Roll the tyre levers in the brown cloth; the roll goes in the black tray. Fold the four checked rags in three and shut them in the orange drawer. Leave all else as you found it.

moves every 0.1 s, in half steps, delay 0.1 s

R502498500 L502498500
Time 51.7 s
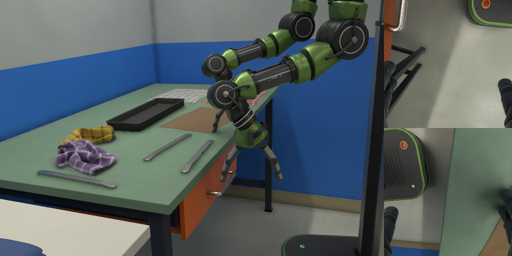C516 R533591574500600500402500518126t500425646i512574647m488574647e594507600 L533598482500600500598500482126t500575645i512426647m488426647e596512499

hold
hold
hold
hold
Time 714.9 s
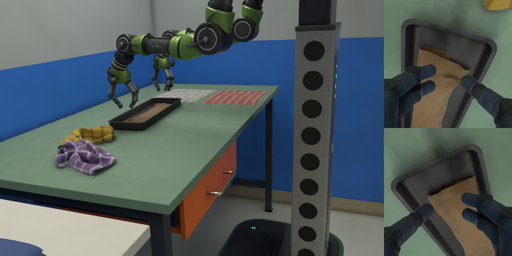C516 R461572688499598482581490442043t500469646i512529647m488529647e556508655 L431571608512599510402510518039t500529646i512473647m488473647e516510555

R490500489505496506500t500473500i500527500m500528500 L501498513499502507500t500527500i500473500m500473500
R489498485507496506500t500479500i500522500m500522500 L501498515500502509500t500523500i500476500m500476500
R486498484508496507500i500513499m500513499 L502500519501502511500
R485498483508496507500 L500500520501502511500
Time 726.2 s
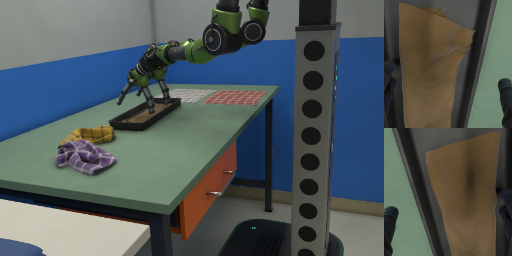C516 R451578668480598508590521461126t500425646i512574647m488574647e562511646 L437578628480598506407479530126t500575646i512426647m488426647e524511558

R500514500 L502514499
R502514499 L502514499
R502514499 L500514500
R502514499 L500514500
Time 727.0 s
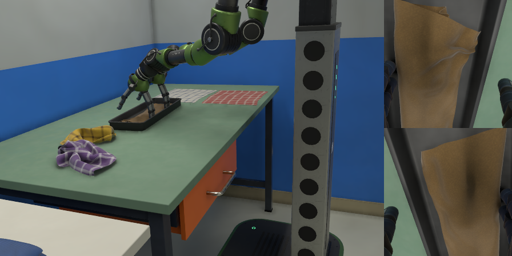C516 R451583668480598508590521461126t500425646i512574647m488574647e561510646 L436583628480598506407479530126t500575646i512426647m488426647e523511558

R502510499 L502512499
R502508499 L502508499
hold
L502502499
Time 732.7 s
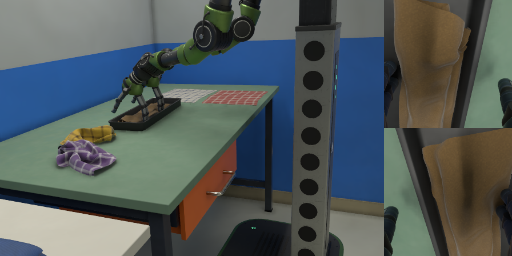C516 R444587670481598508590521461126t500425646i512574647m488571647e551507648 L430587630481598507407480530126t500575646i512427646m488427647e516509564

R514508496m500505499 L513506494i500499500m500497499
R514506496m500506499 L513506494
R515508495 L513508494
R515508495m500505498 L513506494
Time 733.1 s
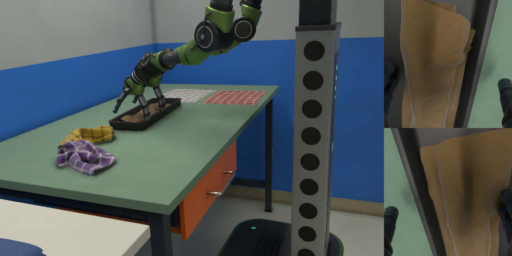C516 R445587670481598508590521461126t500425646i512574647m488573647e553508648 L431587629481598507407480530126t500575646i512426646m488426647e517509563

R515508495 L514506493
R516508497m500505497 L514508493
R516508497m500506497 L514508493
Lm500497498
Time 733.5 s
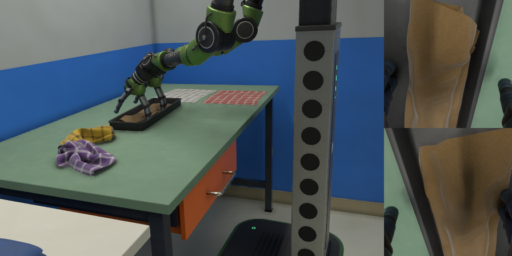C516 R447587669481598508590520461126t500425646i512574647m488573647e554508647 L433587629481598507407480530126t500575646i512426646m488426647e518509562

R512508497m500506498
L506506495
hold
Rm500498501 L505506496m500501501
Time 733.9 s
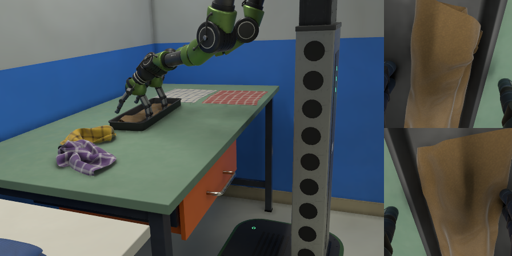C516 R448587669481598508590521461126t500425646i512573647m488578645e555509647 L434587629481598506407480530126t500575646i512427647m488424645e519510562

Rm500496502 Li500499500m500502501
Ri500502500
R504504500 L505504496
R504498500501500502500i500503499 L505498496
R506490499m500499500 L503488496
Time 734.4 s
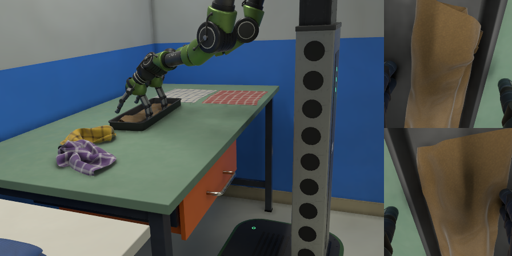C516 R448587669481598508590520461126t500425646i512573647m488575647e555509647 L434587629481598506407480530126t500575646i512427647m488425646e519510562

R506478499 L503476496
R505462497500500500500 L504462498500500500500
R505452496498500496500i500499500 L508454498498500496500
R512460492494502487500 L515460499496500486500
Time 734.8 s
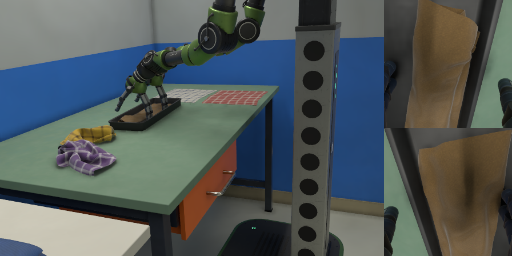C516 R448584669481598508590521461126t500425646i512575646m488574647e557509647 L434584628481598506407480530126t500575646i512426647m488425646e520510560

R517472490490504478500 L520472500493500477500
R520484486486504471500 L525482501490500469500
R522490485485504467500 L528488502488502466500
R524490484484504466500 L529490502488502466500
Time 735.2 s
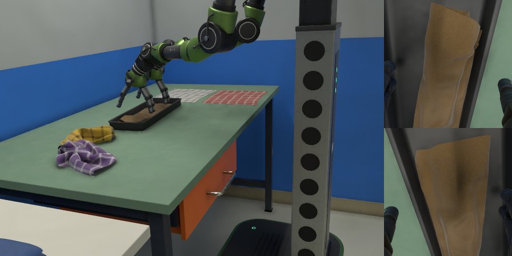C516 R451579668491599504591510459126t500425646i512574646m488574647e556509647 L437579628491600503405490531126t500575646i512426647m488425646e519510561

R525492484485506467500 L531492501488502466500
R523494487486506471500 L529494500490500469500
R521496488488504475500 L524496500493500475500
R514498491491502482500 L517498499493500481500
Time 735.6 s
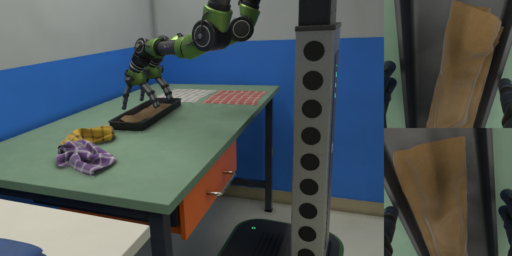C516 R455578665511599494589488456126t500425646i512574646m488574647e549506648 L442578628511599496406512531126t500575646i512426647m488425646e514508566

R511502495494502487500 L511500499497500488500
hold
R504500498
L502498499499500498500
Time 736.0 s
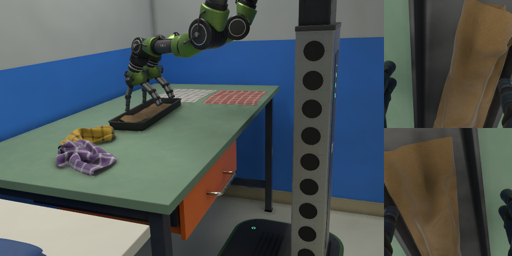C516 R456578664517598491587481456126t500425646i512574646m488574647e547505649 L444578628518598494407519531126t500575646i512426647m488425646e513507567

hold
L502498499
hold
hold
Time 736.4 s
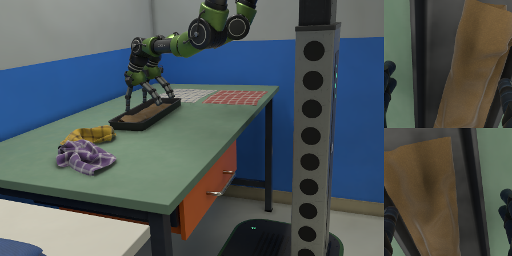C516 R457578664518598491587480455126t500425646i512574646m488574647e547505649 L444578628519598494407520531126t500575646i512426647m488425646e512507567

R502500499 L502500499
R502502499 L502504499
R502506499 L502506499
R502508499 L502508499
R502510499 L504510498
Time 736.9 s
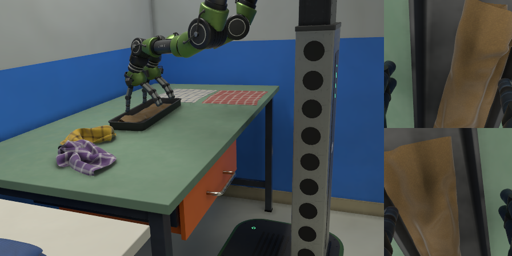C516 R457579664518598491587480455126t500425646i512574646m488574647e547505649 L444578628519598494407520531126t500575646i512426647m488425646e512507567

R502512499 L504512498
R502514499 L502514499
R502514499 L502514499
R502514499500500500500 L502514499
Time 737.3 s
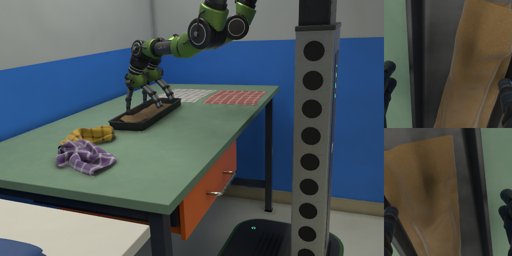C516 R457581664518598491587480455126t500425646i512574646m488574647e546505649 L444581628519598494407520531126t500575646i512426647m488425646e512507568

R502514499 L502514499
R502514499 L502514499
R502512499 L502514499
R502512499 L504514498
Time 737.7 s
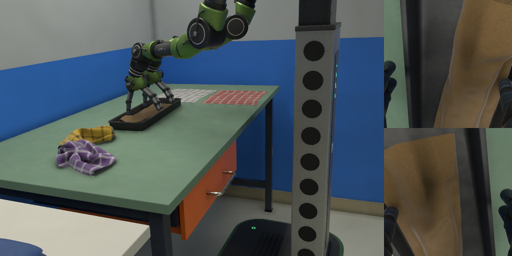C516 R457584664518598491587480456126t500425646i512574646m488574647e546505649 L444583628519598494407520531126t500575646i512426647m488425646e512506568

R502510499 L502510499
R502508499 L502508499
R502506499
L502502499
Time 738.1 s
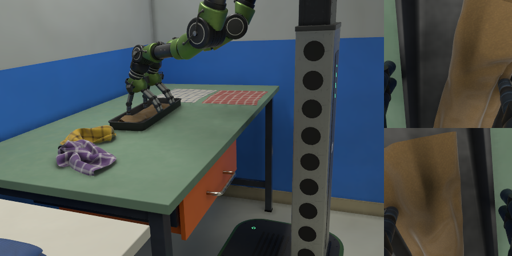C516 R457585664518598491587480456126t500425646i512574646m488574647e545505649 L444585628519598494407520531126t500575646i512426647m488425646e511506568

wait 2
R504498498 L504500498
R507498497 L508498498
R514498496 L512498497
R517498494 L515498495
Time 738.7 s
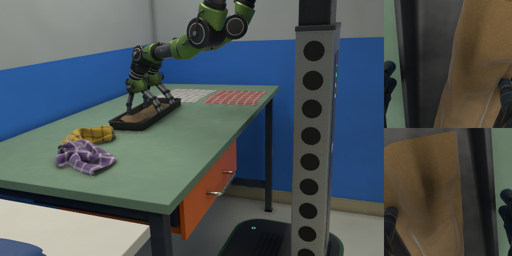C516 R457586664518598491587480455126t500425646i512574646m488574647e546505649 L445585628519598494407520531126t500575646i512426647m488425646e512506568

R519498493 L518500491
R519498493 L519500493
R519500493 L519500493
R519498493 L519500493t500498500
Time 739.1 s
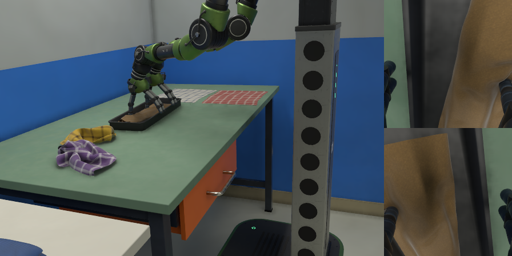C516 R460586663518598491587480455126t500425646i512574646m488574647e549506648 L447585628519598494407520531126t500577645i512426647m488425646e514507566

R519500493 L518500491
R519500493 L518500491
R519500493 L519498493t500497501
R521500492t500501500 L519498493t500496501
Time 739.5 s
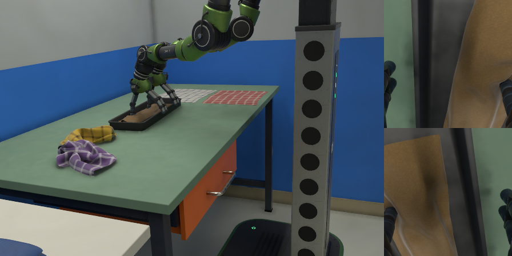C516 R462586662518598491587480455126t500424645i512574646m488574647e551507648 L449586627518598494407519531126t500577644i512426647m488425646e516508565

R519498493 L517500494
R515498495 L513500494
Rt500502501
L505498497t500498502
